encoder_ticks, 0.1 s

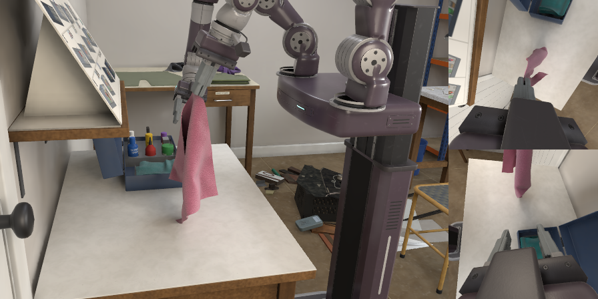R joints 20 43 11 119 -99 -47 -14, 418 -148 197, 22 69 -69, 95 0 30, 57. L joints -6 -2 20 118 12 21 -87, 436 135 358, 38 -11 -92, -92 -14 -37, 2. Torso joints 791. Base. Camera 612 1099 574, -23 -91 -35, -97 23 3
2276,2536,2171,3397,918,1515,1887,57,1983,2024,2275,3388,2180,2292,1054,2,791,0,0,2048

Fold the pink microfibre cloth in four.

2271,2539,2174,3397,923,1503,1883,60,1988,1995,2252,3379,2207,2345,1019,1,791,0,0,2048
